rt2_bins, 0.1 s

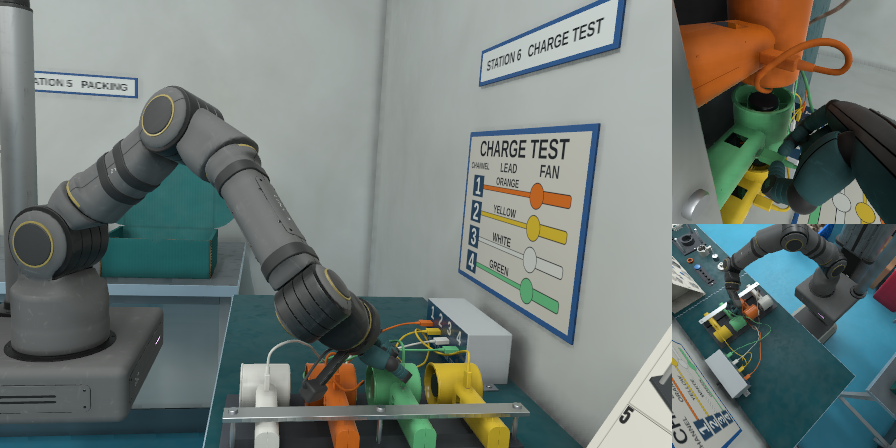R 543 -177 74, 80 1 -60, -3 100 -2, 2, tips 15 28 91, 15 47 92, 5 37 53. Base. Camera 345 -799 356, 15 98 -14, 99 -14 5

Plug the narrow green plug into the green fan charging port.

0 129 128 128 127 127 135 255 128 128 128 128 128 128 128 128 128 128 128 128
